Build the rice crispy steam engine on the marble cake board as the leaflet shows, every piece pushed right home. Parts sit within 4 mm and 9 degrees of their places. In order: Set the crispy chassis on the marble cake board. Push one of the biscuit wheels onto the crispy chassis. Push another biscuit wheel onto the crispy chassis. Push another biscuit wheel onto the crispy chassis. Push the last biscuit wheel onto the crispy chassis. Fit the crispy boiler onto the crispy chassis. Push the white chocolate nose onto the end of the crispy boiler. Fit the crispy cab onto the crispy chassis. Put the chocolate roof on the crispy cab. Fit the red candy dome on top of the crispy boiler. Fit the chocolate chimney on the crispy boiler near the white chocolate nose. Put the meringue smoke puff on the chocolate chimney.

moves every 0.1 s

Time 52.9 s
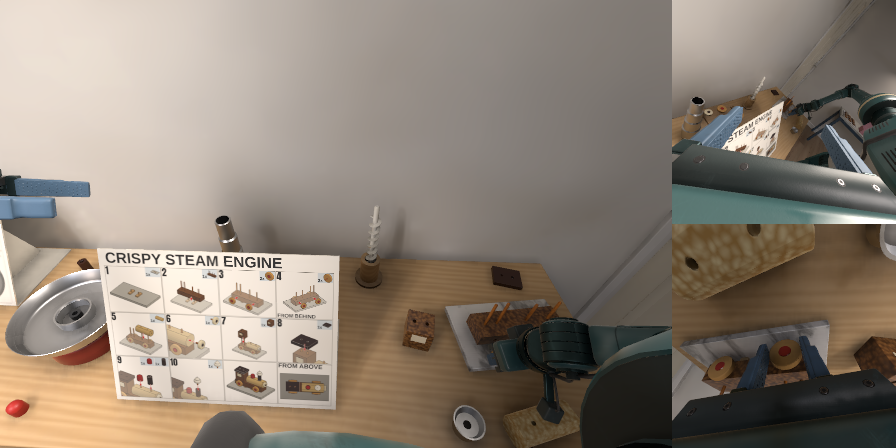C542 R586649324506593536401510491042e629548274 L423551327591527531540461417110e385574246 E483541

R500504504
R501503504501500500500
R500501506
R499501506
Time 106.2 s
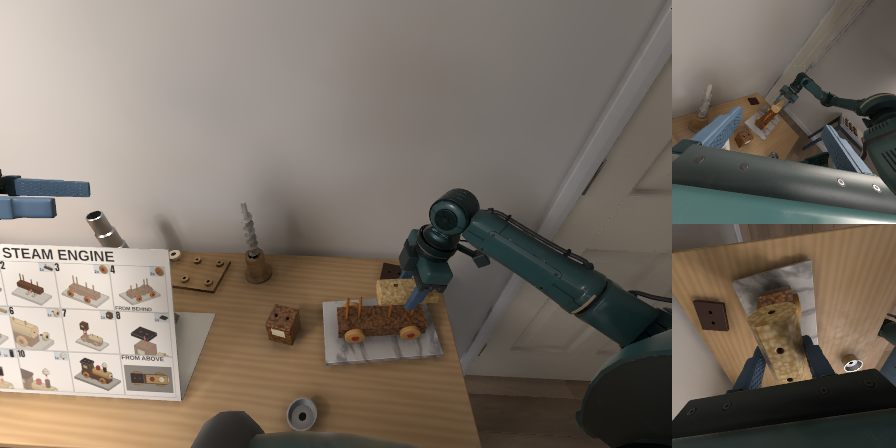C542 R537626346480598499507501400049e602582294 L423551327591527531540461417110e385574246 E483541

R501506500
R501506500
R500505500
hold
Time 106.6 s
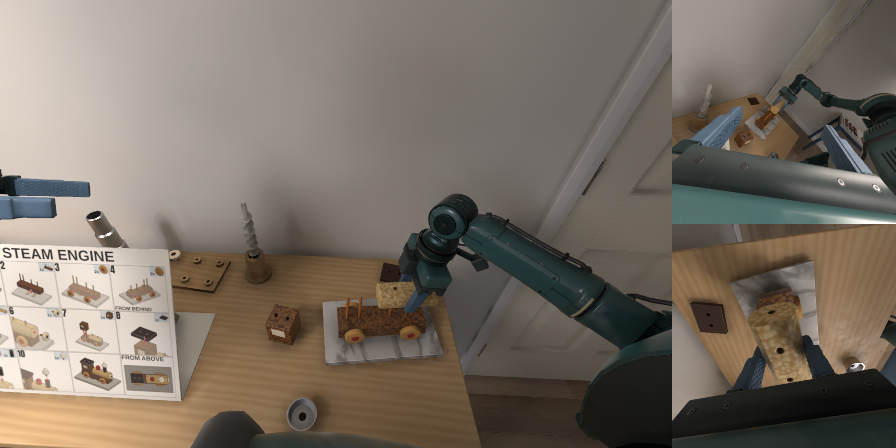C542 R537628346480598499507501400049e601583293 L423551327591527531540461417110e385574246 E483541

hold
hold
R500507500
R501515500
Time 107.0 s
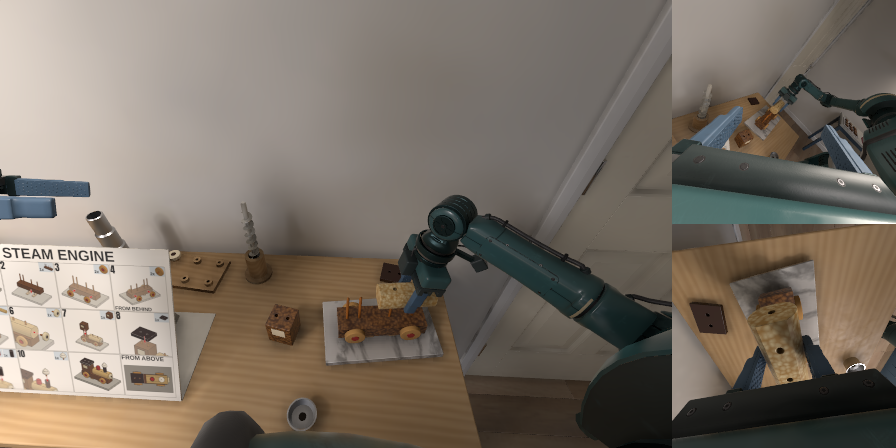C542 R537629346480598499507501400049e601583293 L423551327591527531540461417110e385574246 E483541

R501520500
R500521500500499500500
R500520500
R501518500
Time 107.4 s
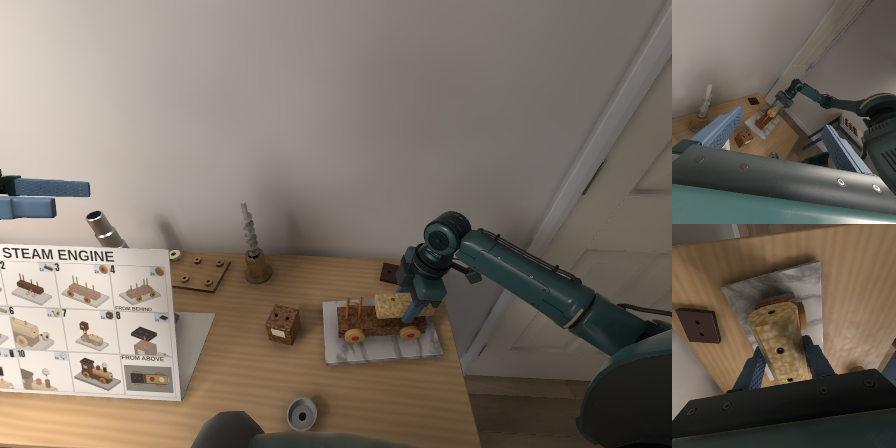C542 R537638346480598499508500400049e600586291 L423551327591527531540461417110e385574246 E483541

R501513500
R501509500
hold
hold
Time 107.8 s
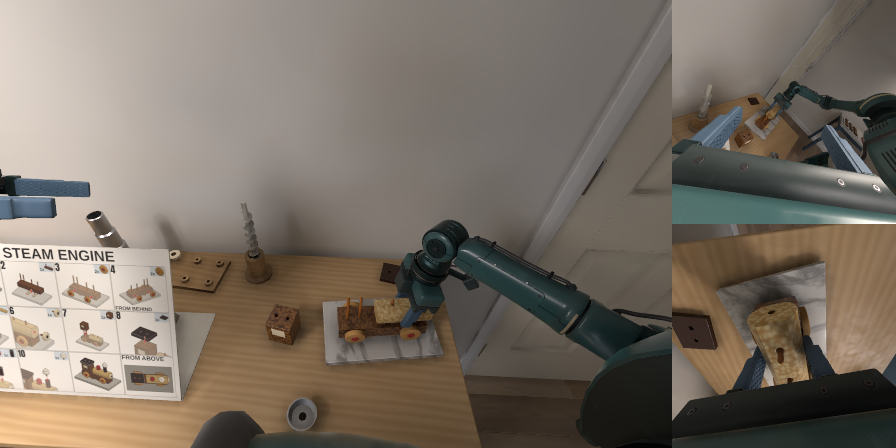C541 R538642346480598499508501400049e600587291 L423551327591527531540461417110e385574246 E483541

hold
R501503500
R501504500501499500500
R501506501
R501508501
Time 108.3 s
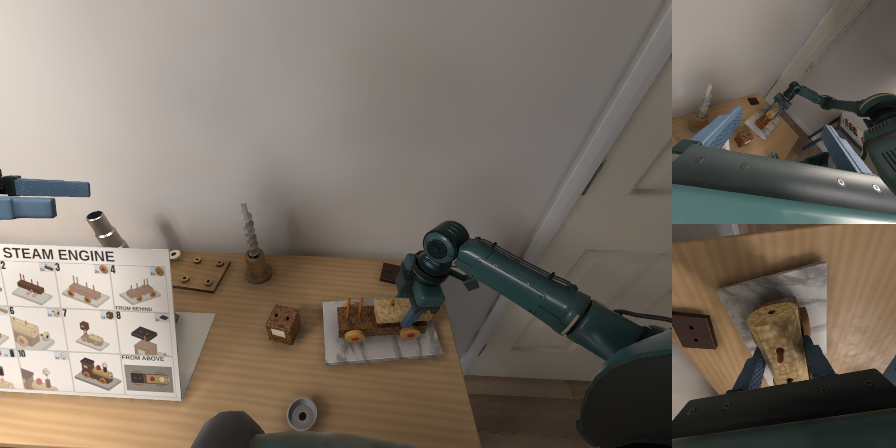C541 R538642346479598499509501400049e600587291 L423551327591527531540461417110e385574247 E483541

R500500500500500500500
hold
hold
hold
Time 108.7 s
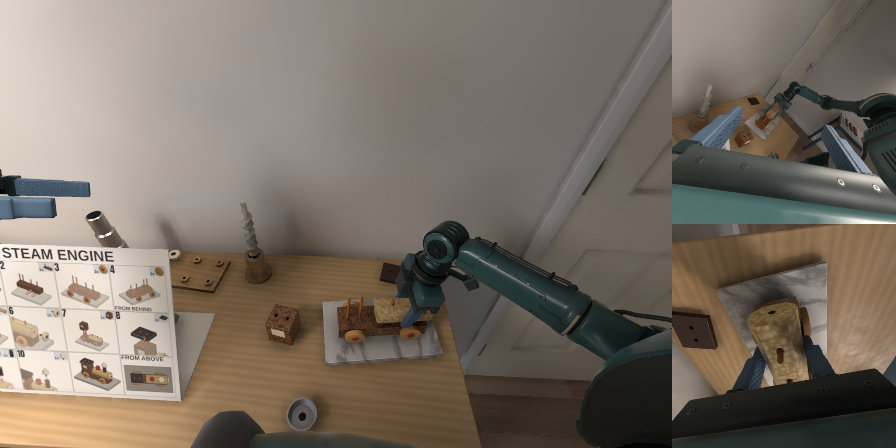C542 R538642346479598500509501400049e600587290 L423551327591527531540461417110e385574246 E483541

hold
hold
R500501500500500500515
R500501500500500499500
hold
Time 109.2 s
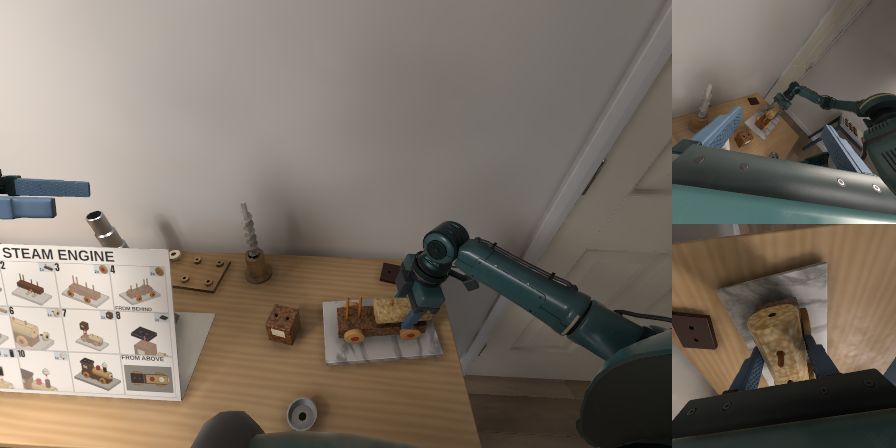C542 R538642346480598500509501400060e600587291 L423551327591527531540461417110e385574246 E483541

hold
R500499500
R502492500
R504482501
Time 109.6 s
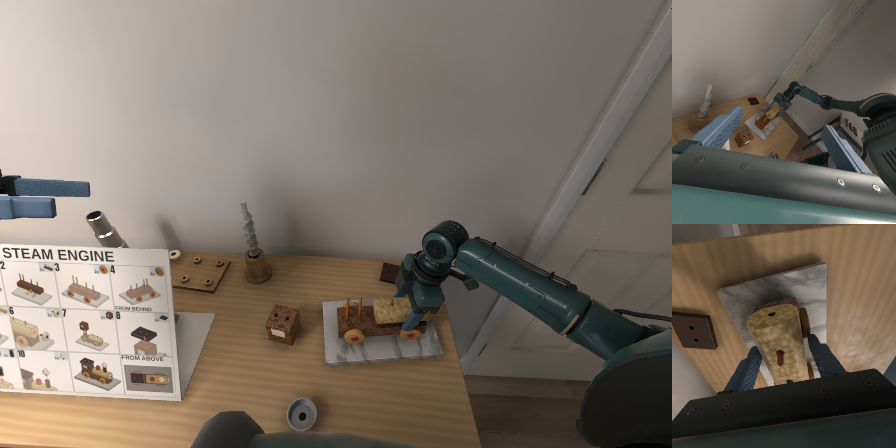C542 R538641346480598499509501400064e600586291 L423551327591527531540461417110e385574246 E483541

R505469502501502500500
R506459504503506500494
R506452509507512499500
R506449515511517499500
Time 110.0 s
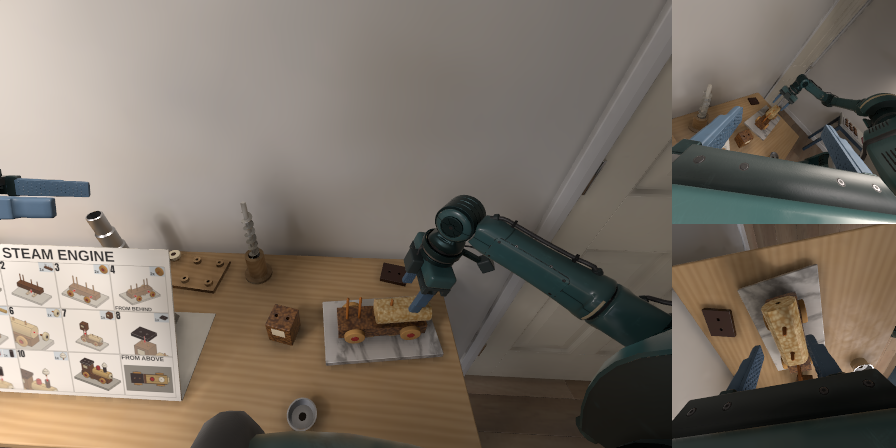C542 R540625348481598507500507400058e604581292 L423551327591527531540461417110e385574246 E483541

R505447521515522500494
R505445526517525501500
R504447529517526503497
R505450533518525504500
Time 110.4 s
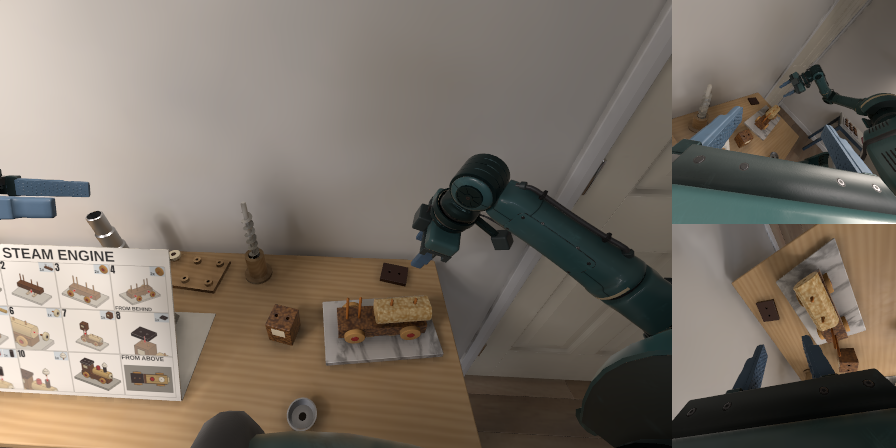C542 R543602358487593535466529410049e606577295 L423551327591527531540461417110e385574246 E483541

R507452537518524505500
R508455538517522506500
R507463535514517506500
R507471530511512505500
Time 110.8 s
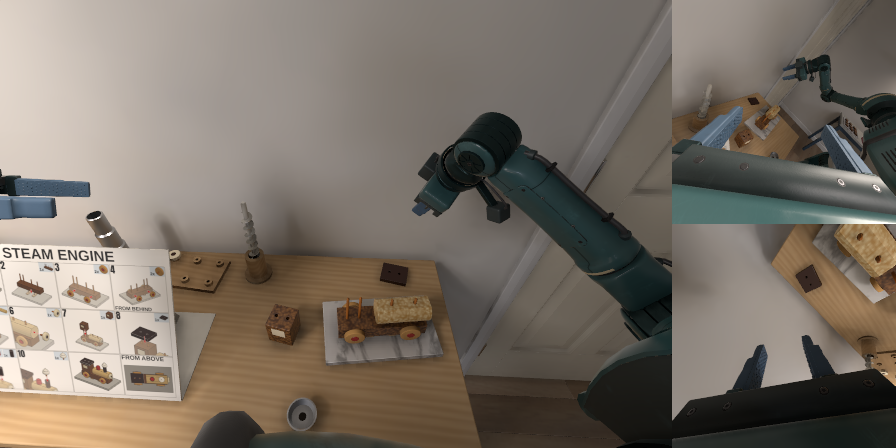C542 R546583373494580559438544435049e601575301 L423551327591527531540461417110e385574246 E483541

R505484518506506502500
R502493507
hold
R500501500500500500500
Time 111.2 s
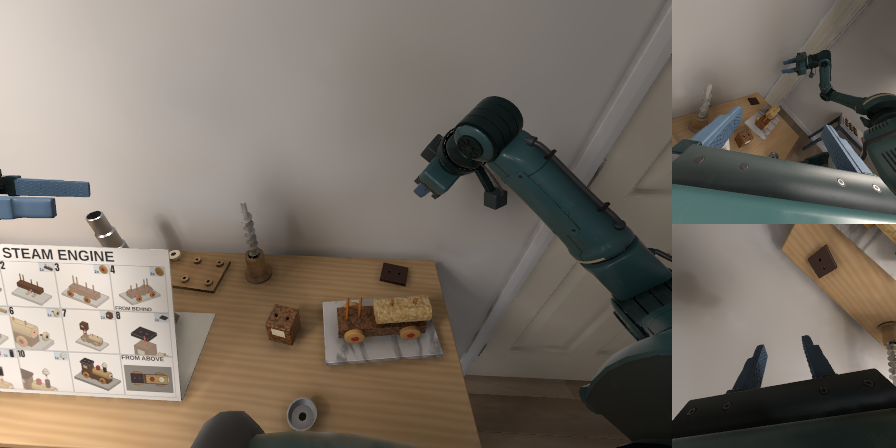C542 R547579378496577564434546441049e600575303 L423551327591527531540461417110e385574246 E483541

hold
B501503502
B502508505
B504515510
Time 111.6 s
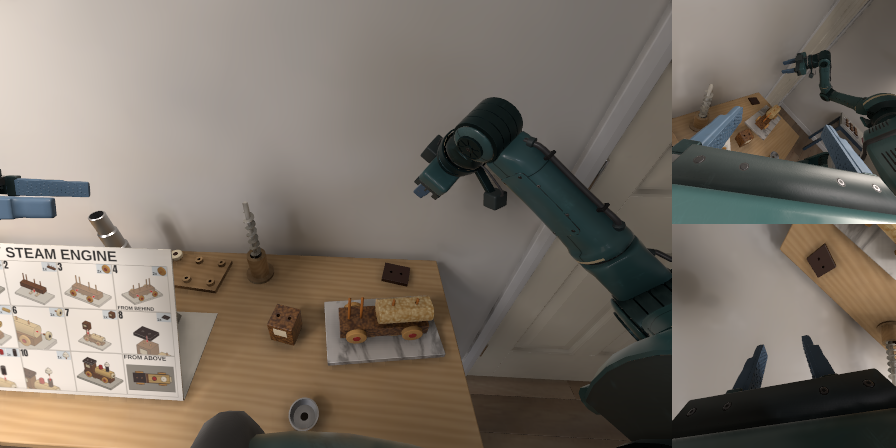C542 R547579378496577564433546441049e599575302 L423551327591527531540461417110e384574246 E483541

B505522515
B507527518
B508531521
B508534523
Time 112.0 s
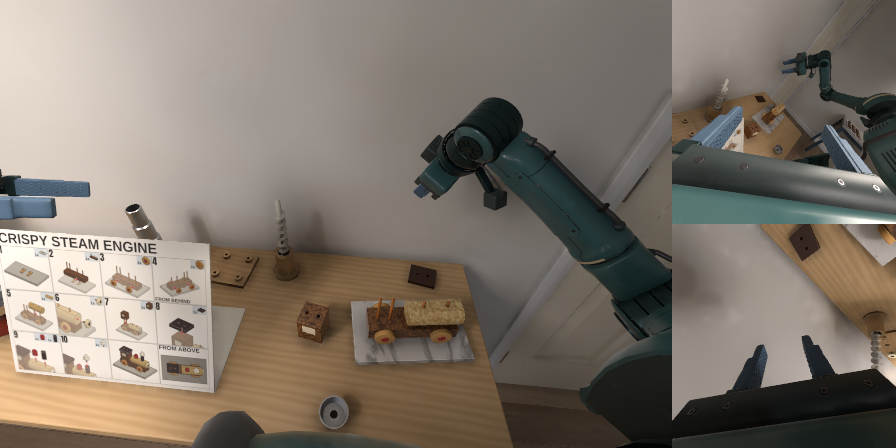C542 R547579378496577564434546441049e600575302 L423551327591527531540461417110e385574246 E483541

B508536524
B509535523
B509533523
B507530521
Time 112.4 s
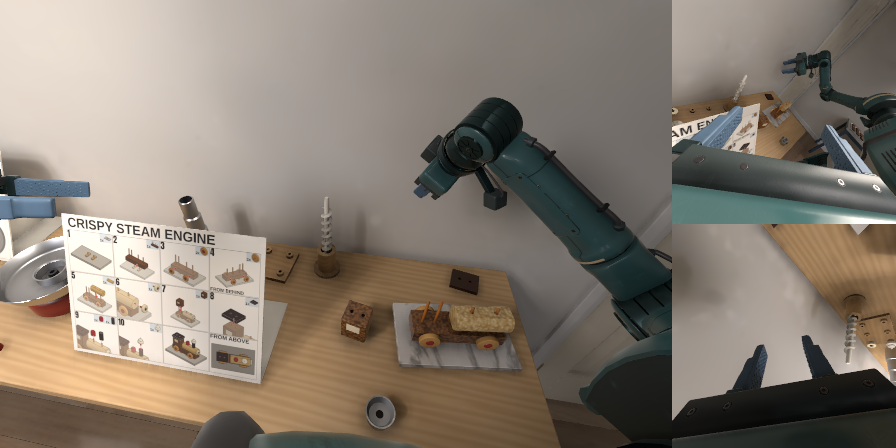C541 R547579378496577564434546441049e598575303 L423551327591527531540461417110e383574245 E483541

R500500500 B506526518
B505521514
B504515510
B502508505
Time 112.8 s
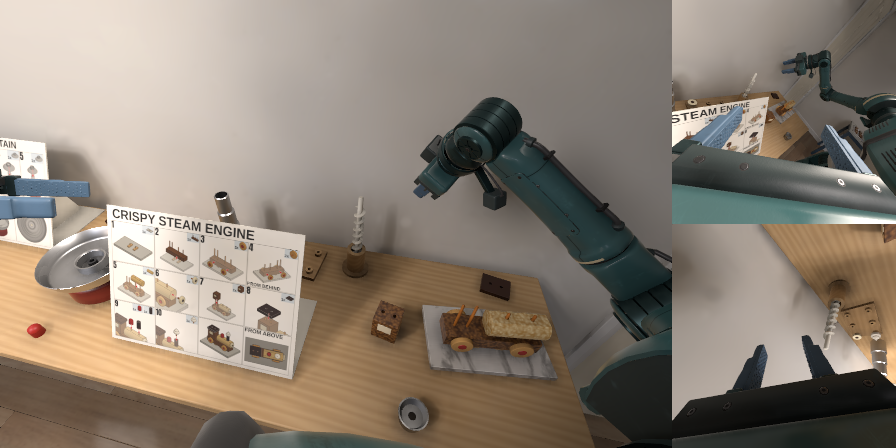C542 R547579378496577564434546441049e600575303 L423551327591527531540461417110e385574246 E483541

B502504503
B504506505
B509513511
B513521517
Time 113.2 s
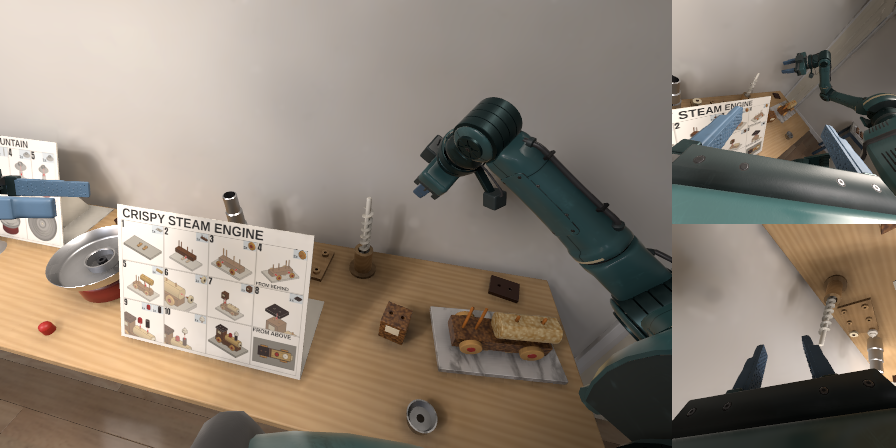C541 R546579378496577564433546441049e599575303 L423551327591528531540461417110e384574246 E483541

B517528521
B520532524
B521534526
B521535527
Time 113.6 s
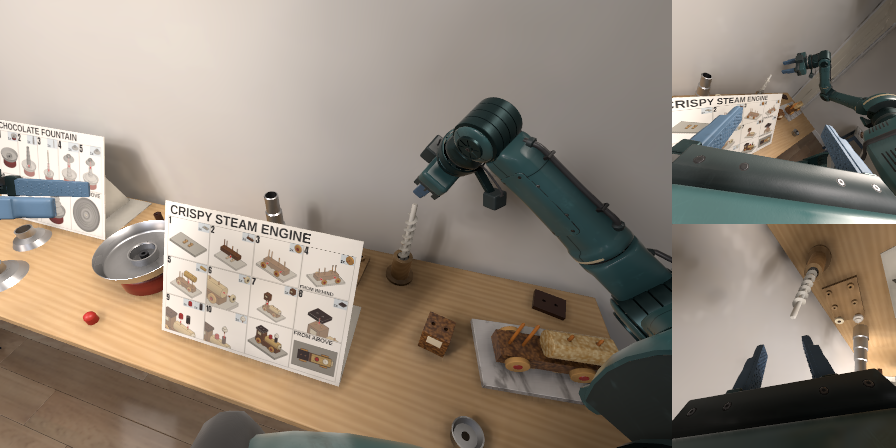C542 R547579378496577564434546441049e600575302 L423551327591527531540461417110e385574246 E483541

B521535527
B519531525
B516526521
B513520516
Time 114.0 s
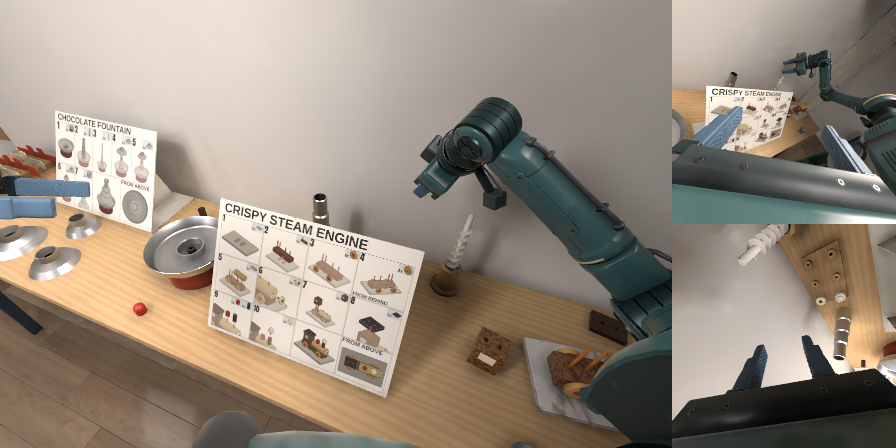C542 R547579378496577564434546441049e600575302 L423551327591527531540461417110e385574246 E483541

B508513510
B503505504
hold
hold
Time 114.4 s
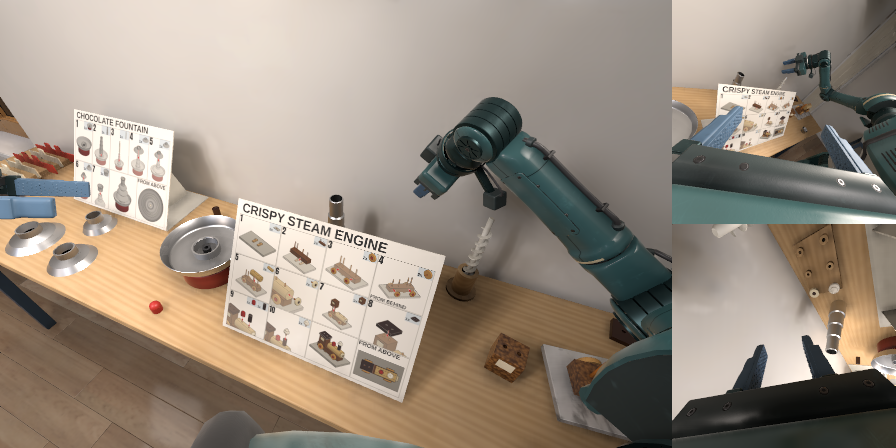C542 R547579378496577564433546441049e600575303 L423551327591527531540461417110e385574246 E483541

hold
hold
hold
hold
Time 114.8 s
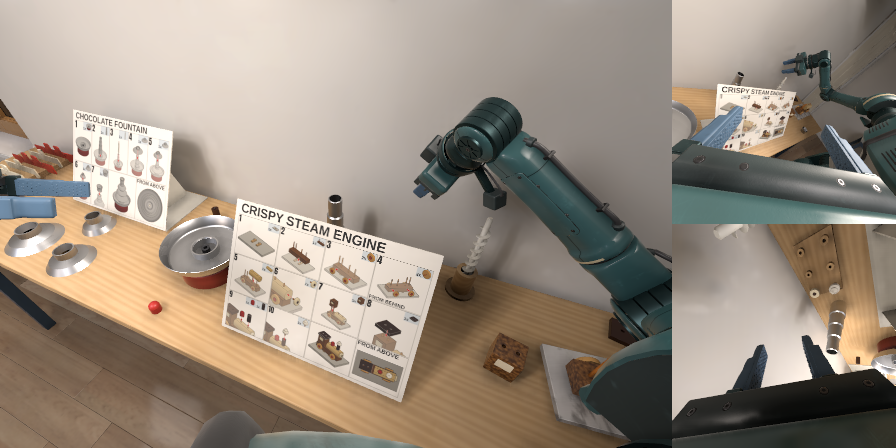C542 R547579378496577564434546441049e600575303 L423551327591527531540461417110e385574246 E483541

R498512505500500502500
R495526510499500505500
R493539513499500509500
R493545516499500512500
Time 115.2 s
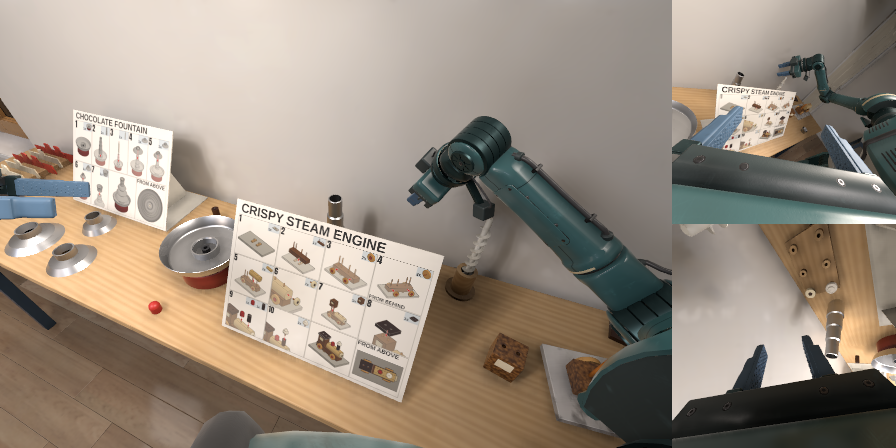C542 R545586381492577563431542440049e599579300 L423551327591527531540461417110e385574246 E483541

R493549516498500514500
R491551515498500515500
R491552513498500516500
R491552511497499516500
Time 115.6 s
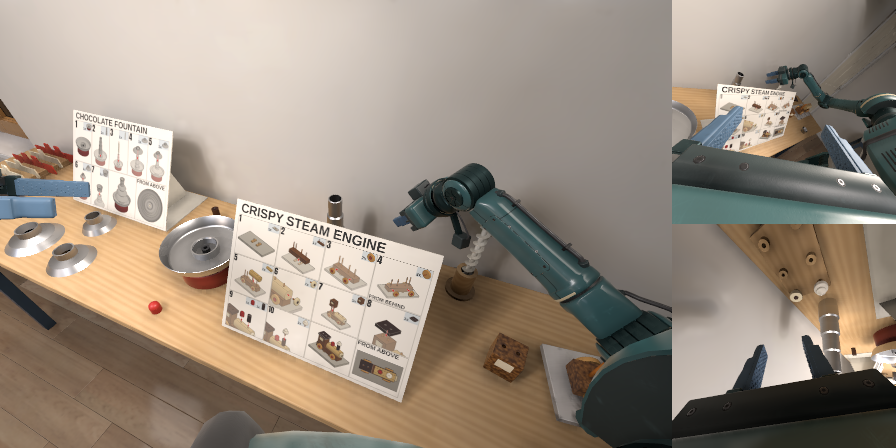C542 R541607387476576561425525439049e596587294 L423551327591527531540461417110e385574246 E483541

R491551510497499515500
R492547509497500513500
R493542507497500510500
R493535506498500507500
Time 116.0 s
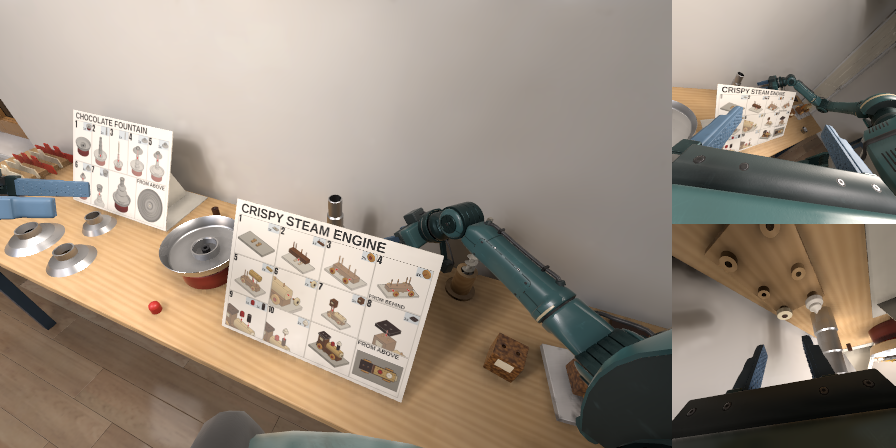C542 R537630392459572556422505438049e591592292 L423551327591527531540461417110e385574246 E483541

R493528507499500505500
R493521507499500503500
R495514506
R496509505
